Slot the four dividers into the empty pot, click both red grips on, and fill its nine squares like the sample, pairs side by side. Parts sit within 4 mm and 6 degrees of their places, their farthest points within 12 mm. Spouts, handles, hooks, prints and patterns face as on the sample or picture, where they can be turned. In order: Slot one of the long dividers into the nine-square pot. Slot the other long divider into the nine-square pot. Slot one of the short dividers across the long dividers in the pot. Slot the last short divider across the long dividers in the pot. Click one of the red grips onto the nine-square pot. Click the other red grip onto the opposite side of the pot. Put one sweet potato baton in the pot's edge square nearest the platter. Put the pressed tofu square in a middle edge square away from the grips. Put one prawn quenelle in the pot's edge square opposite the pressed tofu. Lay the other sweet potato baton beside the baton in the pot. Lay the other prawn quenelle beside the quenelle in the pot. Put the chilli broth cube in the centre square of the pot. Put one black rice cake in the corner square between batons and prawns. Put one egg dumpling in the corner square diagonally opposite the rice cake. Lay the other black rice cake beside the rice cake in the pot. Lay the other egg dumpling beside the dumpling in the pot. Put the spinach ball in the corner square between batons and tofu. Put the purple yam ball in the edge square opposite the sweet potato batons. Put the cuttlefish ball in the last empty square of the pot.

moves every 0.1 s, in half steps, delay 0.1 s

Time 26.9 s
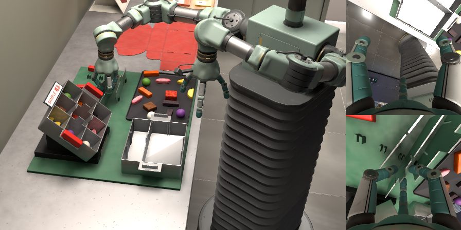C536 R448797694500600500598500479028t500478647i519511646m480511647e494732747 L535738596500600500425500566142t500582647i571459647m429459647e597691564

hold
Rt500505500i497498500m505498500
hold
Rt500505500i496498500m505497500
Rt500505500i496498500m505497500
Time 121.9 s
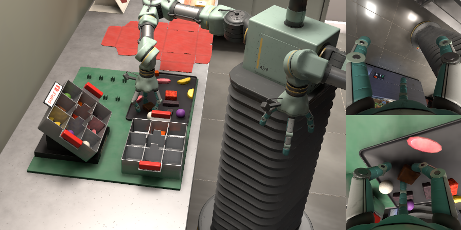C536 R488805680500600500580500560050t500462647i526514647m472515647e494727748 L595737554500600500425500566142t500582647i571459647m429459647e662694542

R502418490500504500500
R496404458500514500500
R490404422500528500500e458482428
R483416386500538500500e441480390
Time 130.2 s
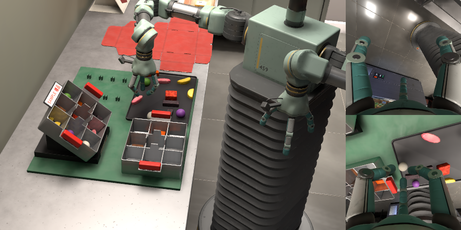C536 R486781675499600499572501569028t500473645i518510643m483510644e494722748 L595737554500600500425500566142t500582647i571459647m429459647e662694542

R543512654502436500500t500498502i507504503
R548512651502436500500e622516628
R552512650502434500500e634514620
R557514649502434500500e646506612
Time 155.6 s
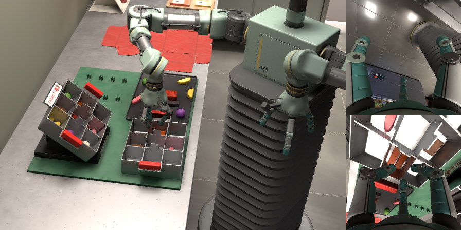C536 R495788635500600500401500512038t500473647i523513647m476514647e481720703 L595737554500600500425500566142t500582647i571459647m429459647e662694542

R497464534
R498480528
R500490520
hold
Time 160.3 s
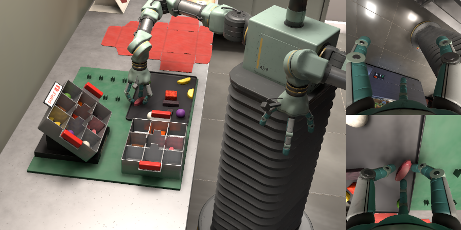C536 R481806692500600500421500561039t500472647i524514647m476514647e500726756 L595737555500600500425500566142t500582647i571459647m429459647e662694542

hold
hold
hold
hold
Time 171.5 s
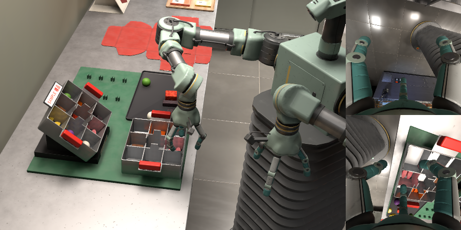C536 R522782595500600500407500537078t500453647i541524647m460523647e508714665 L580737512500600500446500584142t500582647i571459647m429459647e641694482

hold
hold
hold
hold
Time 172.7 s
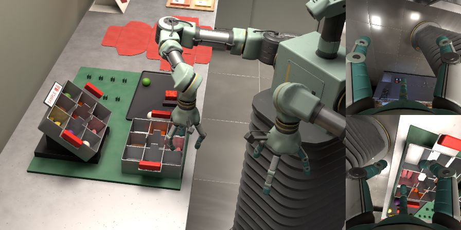C536 R522781596500600500407500537078t500453647i541524647m460523647e508713665 L580737513500600500446500584142t500582647i571459647m429459647e642694482

R499460571500508500500
R498468608500514500500
R497482634500518500500
R495496652500520500500
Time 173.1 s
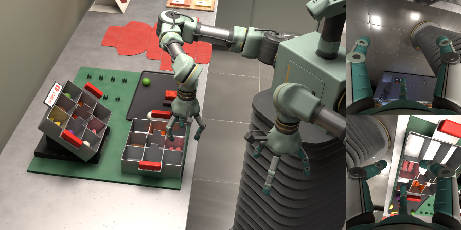C536 R521776606500600499409500541078t500453647i541524647m460523647e511711679 L580737513500600500446500584142t500582647i571459647m429459647e642694482

R494506658500520500500
R493512660500520500500
R496516658502522500500
R496516658502522500500
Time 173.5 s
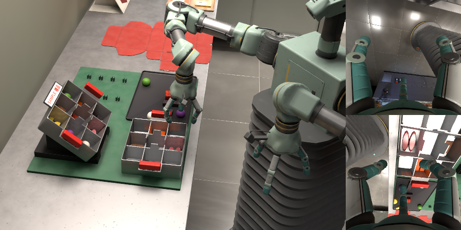C536 R520777631499600499414500551078t500453647i541524647m460523647e520715705 L580737513500600500446500584142t500582647i571459647m429459647e642694482

R496516658502522498500
R496516658500522498500
R496516658500520498500
R496516658502520500500
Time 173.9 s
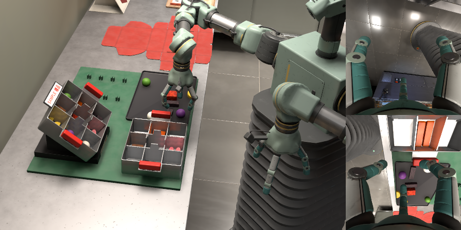C536 R518780656500600499421501561078t500453647i541524647m460523647e538721727 L580737513500600500446500584142t500582647i571459647m429459647e642694482

R496518658502520500500
R496522656502522500500
R497530653502520500500e618536561
R496540636502518500500e599530545
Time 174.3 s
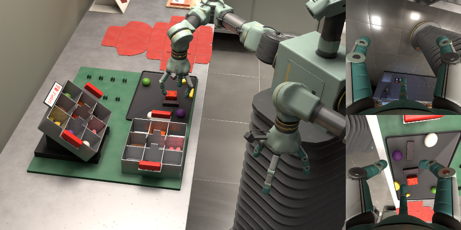C536 R517783680500600499428501569078t500453647i541524647m460523647e558727741 L580737513500600500446500584142t500582647i571459647m429459647e642694482

R497548612502516500500e577530530
R498548577e549516518
R501540543e529512510
R502526519
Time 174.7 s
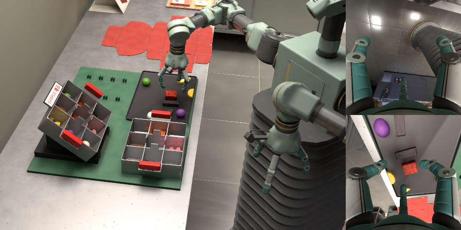C536 R516790697500600499434501575078t500453647i541524647m460524647e569731745 L580737513500600500446500584142t500582647i571459647m429459647e641694482

R503512507
R502504502
hold
hold
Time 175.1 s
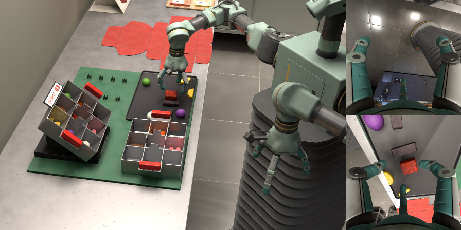C536 R516793699500600500434500575078t500453647i541524647m460523647e569731745 L580737513500600500446500584142t500582647i571459647m429459647e641694482

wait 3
R503496496
hold
R505496497
R505496497
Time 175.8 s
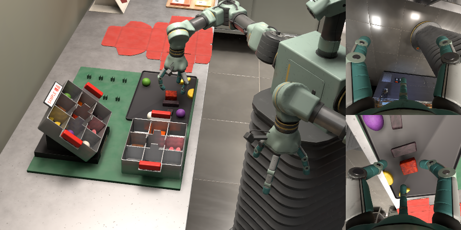C536 R516793699500600500434500575078t500453647i541524647m460523647e569731745 L580737513500600500446500584142t500582647i571459647m429459647e641694482

hold
hold
hold
R502508500
R502520500500502500500
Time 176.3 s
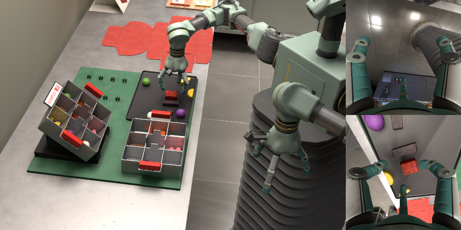C536 R516793699500600500434500575078t500453647i541524647m460523647e569731745 L580737513500600500446500584142t500582647i571459647m429459647e641694482

R504540501
R504554501
R504552501
R502542500
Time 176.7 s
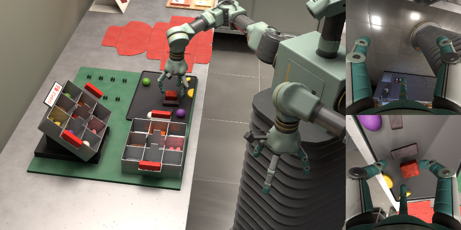C536 R516798699500600500435500576078t500453647i541524647m460523647e569732745 L580737513500600500446500584142t500582647i571459647m429459647e641694482

R502524500
hold
hold
hold
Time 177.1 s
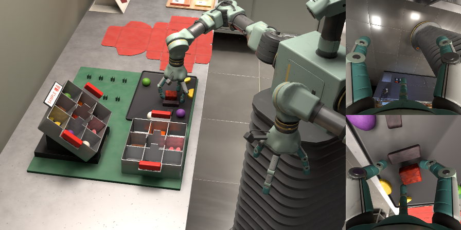C536 R516804699500600500435500576078t500453647i541524647m460523647e568732745 L580737513500600500446500584142t500582647i571459647m429459647e641694482

hold
R502498498t500501500i497498500m503498500
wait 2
Ri497498500m503498500
hold
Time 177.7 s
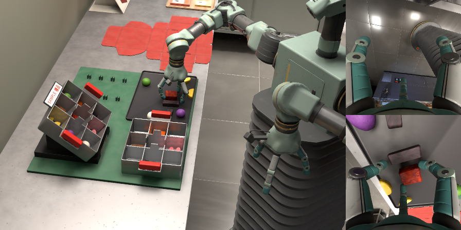C536 R516805699500600500435500576074t500453647i539522647m461522647e568732745 L580737513500600500446500584142t500582647i571459647m429459647e641694482

Rm503499500
Ri497499500m504499500
Ri496500500m504500500
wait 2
R504484501
R502470498500502502500e504506501
R501442494500504500500
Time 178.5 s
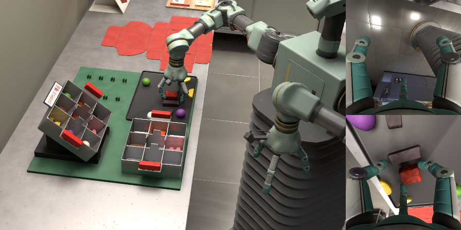C536 R516804699500600500435500576073t500453647i538522647m463522647e568732745 L580737513500600500446500584142t500582647i571459647m429459647e641694482

R498422481500510500500
R490414449500528500500
R482422412500546500500
R472436380500564500500
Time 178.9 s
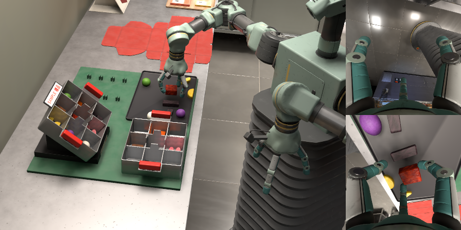C536 R515793695500600500441500581073t500453647i538522647m463522647e564730743 L580737513500600500446500584142t500582647i571459647m429459647e641694482

R466448360500574500500
R464458351500580500500
R464462348500584500500
R465464346500586500500
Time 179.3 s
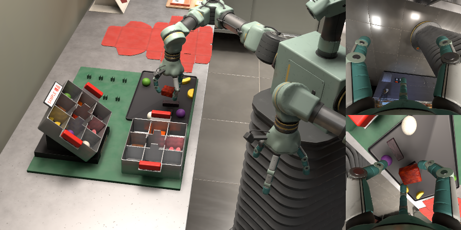C536 R509785674500600500476500597073t500453647i538522647m463522647e544724732 L580737513500600500446500584142t500582647i571459647m429459647e641694482

R467464346500586500500e376440378
R465464344498586500500
R465464346498586502500
R465466346498586502500
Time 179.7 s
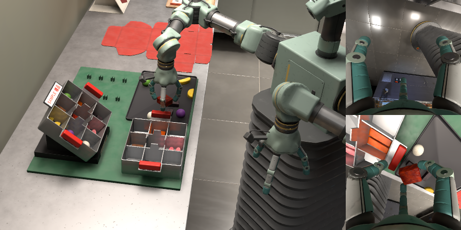C536 R504780650500600500522500598073t500453647i538522647m463522647e526715713 L580737513500600500446500584142t500582647i571459647m429459647e642694482

R465468346500584502500
R466476350500582500500
R469490357500578500500
R474514380498566500500
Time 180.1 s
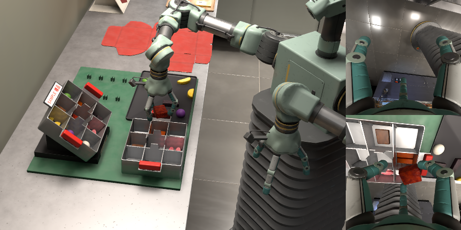C536 R498776629500600501558500582073t500453647i538522647m463522647e516712696 L580737513500600500446500584142t500582647i571459647m429459647e642694482

R480536408498552502500
R489546443498532502500
R494542470498518502500
R500528490
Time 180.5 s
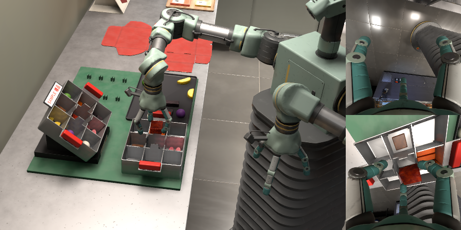C536 R494781611500600500581500559073t500453647i538522647m463522647e510716679 L580737513500600500446500584142t500582647i571459647m429459647e642694482

R500514498
hold
hold
hold
